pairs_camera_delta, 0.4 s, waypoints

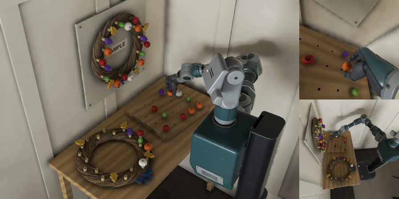R 117 -44 2015, -4 77 64, -51 -56 65, 21, tips 15 22 124, 14 72 125, 6 44 65, -10 41 58, -22 41 53. Base. Camera 1317, 0 -78 -62

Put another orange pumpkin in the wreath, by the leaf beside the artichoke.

position x=-60 y=+0 z=-72 rotation rx=-0.1 ry=+0.2 rz=-0.3 grip=-15 thumb thumb_x=+0 thumb_y=+6 thumb_z=-1 index index_x=+1 index_y=-6 index_z=-1 middle middle_x=+0 middle_y=+0 middle_z=+0 ring ring_x=+0 ring_y=+0 ring_z=+0 little little_x=+1 little_y=+0 little_z=+0 | base forward=+0 left=+0 turn_left=+0.0
